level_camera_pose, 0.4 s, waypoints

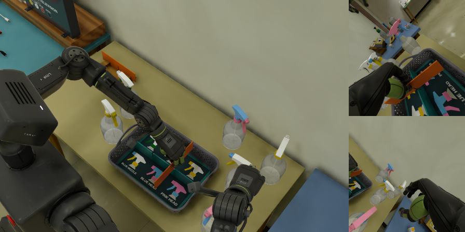R 211 962 484, 21 96 21, 42 -28 86, 36, tips 15 21 124, 24 73 126, 6 73 125, -10 40 66, -21 39 60. L 24 1202 698, 14 99 5, -76 8 65, 0, tips 15 -41 124, 24 -52 125, 7 -52 125, -10 -43 56, -22 -41 51. Base. Camera 1313, 2 80 60, 100 -2 0
R553740371521596521542472586036t500500500i500500500m500500500r500500500l500500500 L506800424514599505424508565000t500500500i500500500m500500500r500500500l500500500 B500500500

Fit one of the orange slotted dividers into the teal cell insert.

L506807424t506460475i494520489m497523485l501501501
